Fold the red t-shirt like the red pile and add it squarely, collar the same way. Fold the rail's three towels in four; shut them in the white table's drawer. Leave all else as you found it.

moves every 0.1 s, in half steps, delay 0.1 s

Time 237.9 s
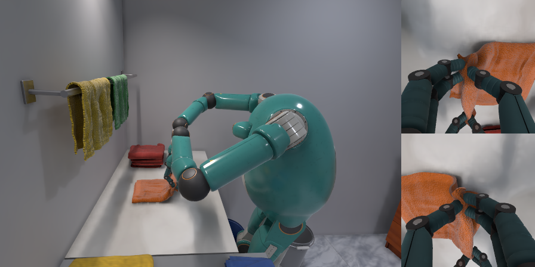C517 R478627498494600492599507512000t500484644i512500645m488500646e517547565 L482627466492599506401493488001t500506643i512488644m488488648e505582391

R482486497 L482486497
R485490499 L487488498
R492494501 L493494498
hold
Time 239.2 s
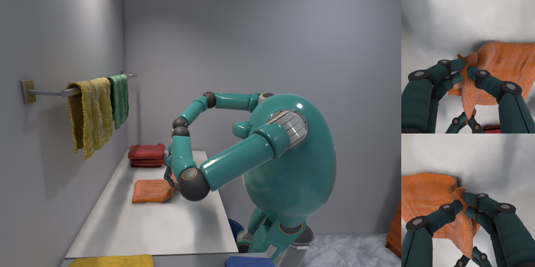C517 R479628498494600492599507512000t500484644i512500645m488500646e517547565 L483628466492599506401493488001t500506643i512488644m488488648e505582390

R518524503 L520524502
R518524503 L517522501
R516524503 L515524501
R511522503 L513522502
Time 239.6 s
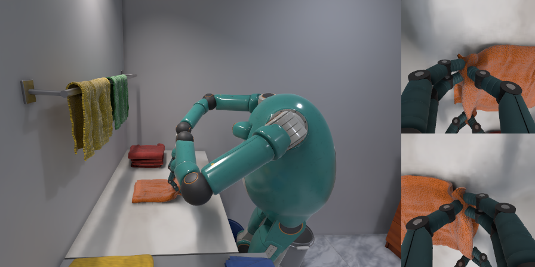C517 R483633499494600492599507512000t500484644i512500645m488500646e518549566 L487633466492599506401493488001t500506643i512488644m488488648e507585390

R511520501 L511520501
R508518499 L508518499
R506516500 L506516500
R503510501
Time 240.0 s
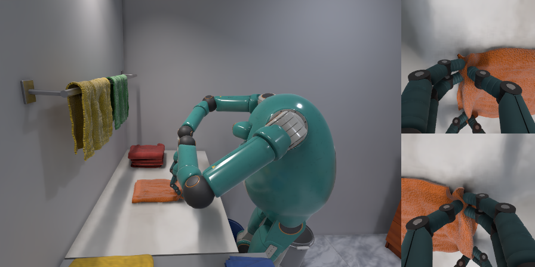C517 R485637499494600492599507512000t500484644i512500645m488500646e518552567 L489637466492599506401493488001t500506643i512488644m488488648e508588390

L500502500
hold
hold
R503498501i500487493 L504500499
R507496502t500512495i500496497m500493495 L506498500t500491495i500504498m500513493
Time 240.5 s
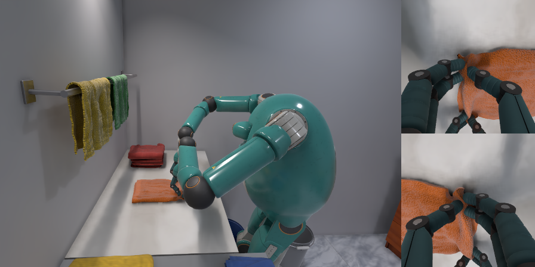C517 R486638499494600492599507512000t500484644i512500645m488500646e518553567 L490638466492599506401493488001t500506643i512488644m488488648e509588390

R507496502t500498500i500514501m500513500 L506496500t500509500i500493501m500497497
R505498503501500502500t500488502i500526502m500523501 L506496500501500502500t500521502i500485502m500486499
R507498502t500485502i500525502m500523501 L506496500t500523502i500484502m500484499
R508496499499500503500i500518501m500520501 L507498502t500518502i500489502m500486501
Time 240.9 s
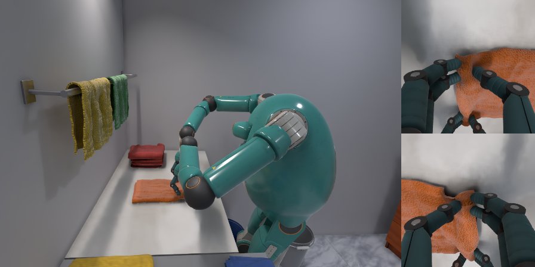C517 R487637500493599493599508512020t500479645i512516646m488514646e518552568 L491637466491599506401492488022t500519644i512479646m488481646e509588390

R506496500i500508500m500511500 L507498502t500507501m500494500
R506496500t500499500m500505500 L507496502499500503500t500501500i500499500
R506496500 L506496500
R506496500 L506496500
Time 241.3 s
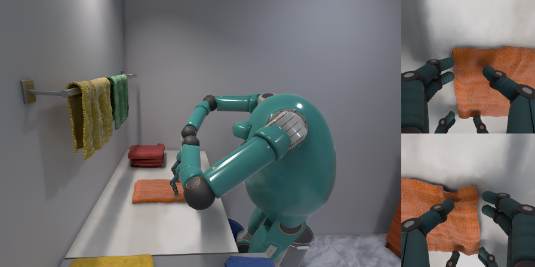C517 R489636500492599492599509512041t500471645i512528647m488528647e519551569 L492636467490599506401491488041t500530646i512472647m488472646e509589390

R506498500501500502500 L506498500
R506498500i500499500 L507498502
R507498502 L507498502501500502500
R507496502498500501500 L506496500
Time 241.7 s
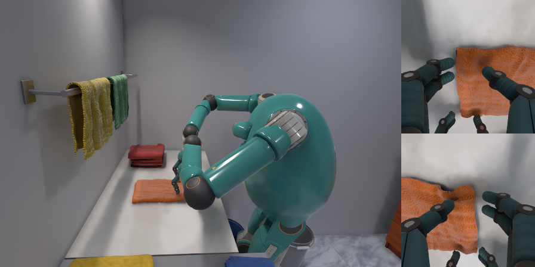C517 R490636500491599492599510512040t500471645i512528647m488528647e519551569 L494636467490599506401490488040t500529645i512472646m488472646e509589390

hold
hold
hold
R497502492 L499502498
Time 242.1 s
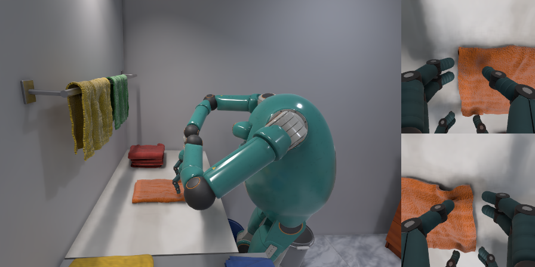C517 R491635500491599492599510512040t500471645i512528647m488528647e520551570 L494635467489599506401490488040t500529645i512472646m488472646e509589390

R496502487498500501500 L498504494503500501500
R494502483 L497504491
R494504481496500501500 L499506490505500503500
R494506483494500502500 L499508492505500503500
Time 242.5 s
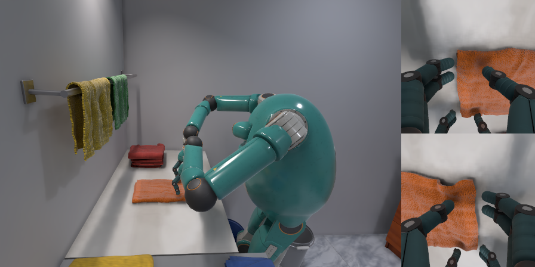C517 R490636497490599490599511512040t500471645i512528647m488528647e519551569 L494636466488599507401489488040t500529645i512472646m488472646e510589388

R495510485 L498510494505500503500
R497512491496500501500 L499512498
R501512496 L499514498
R500514500498500501500 L500514500
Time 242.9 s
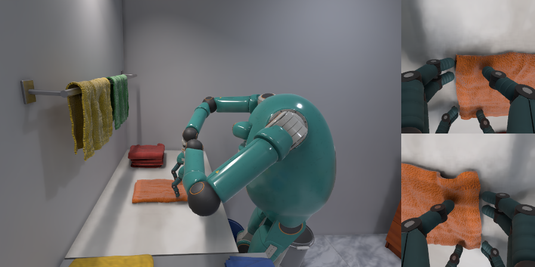C517 R489638494489599487599512511040t500471645i512528647m488528647e519554567 L494638464487599510401488488040t500529645i512472646m488472646e512590385

R499516498 L500512500
R500516500 L500512500
R500514500e499502496 L500510500
Ri500501501 L500510500
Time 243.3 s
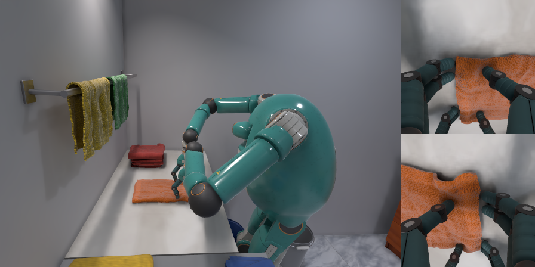C517 R489640494489599487599512511040t500471645i512527645m488528647e519555567 L494640464487599510401488488040t500529645i512473646m488472646e513591385

R498512501
Ri500503502 Li500498502
Ri500503503 Li500497502
R496512501499500503500t500504500i500499502m500495500 Lt500496500i500501502m500504500
R496510501497500511500t500505500i500498502 L494506500501500504500t500495500i500502502m500505500
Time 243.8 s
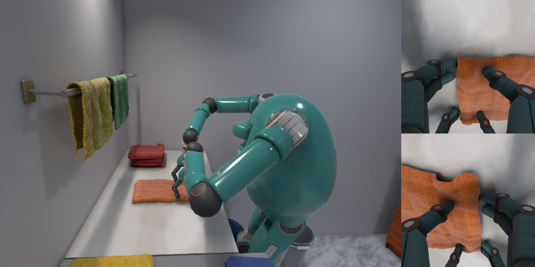C517 R489640494490599487599512511039t500471645i512526645m488528647e518555566 L494641465487599510401489488040t500530645i512474645m488472646e513591385

R494510500497502518500m500495500 L491506499
R489510499497502516500t500505500m500495500 L489508499499498504500t500495500i500503501m500505500
R489512499497500511500t500505500i500498502m500495500 L487508498500498506500t500495500m500505500
R490512501497500509500t500505500i500498502m500494500 L489508497500500506500t500495500i500504501
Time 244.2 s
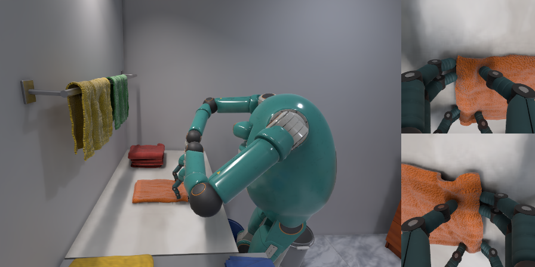C517 R488640494481597486597520510029t500477645i512524645m488522647e519555568 L494641465486598510402487487031t500524645i512475646m488477646e513591385

R490512501497500511500t500505500m500494500 L489508497500500506500t500495500m500505500
R488512502497500511500t500505500i500499502m500494500 L489510497499500509500t500495500i500503501m500505500
R490510501498500513500t500505500i500499502m500494500 L491508497499500511500t500495500i500503501m500505500
R490510501499500515500t500505500i500500502m500494500 L491508497499500511500t500495500m500505500
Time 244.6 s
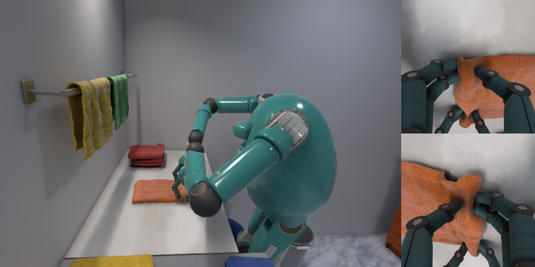C517 R487640493474595485596527510017t500483645i512518644m488515647e519556569 L492641464481598510402482488020t500518645i512478645m488483647e513591385

R490510501498502513500t500505500i500500502m500494499 L491508497499498511500t500495500i500502501m500505500
R492508503499502509500t500505500i500500503m500494500 L491508499499498511500t500495500i500502501m500505500
R492506503500500506500t500505500m500494500 L491508499498500513500t500495500m500505500
Rt500505500i500501503m500495500 L493508498499500511500t500495500i500501502m500506500
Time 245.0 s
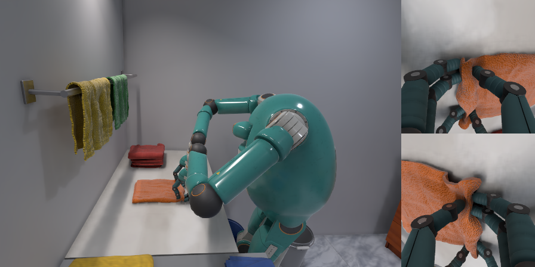C517 R486640493467593485593535509007t500488646i512513644m488509647e520557569 L491641464474596509404475487011t500513646i512483645m488487647e513591385

Rt500506499i500499502m500493499 Lt500494500i500501502m500507500
Rt500507499i500499502m500493499 Lt500498499i500501502m500508499
Rt500502499i500498502m500492499 Li500502502m500506499
Ri500498501m500497498 Li500502501m500504498
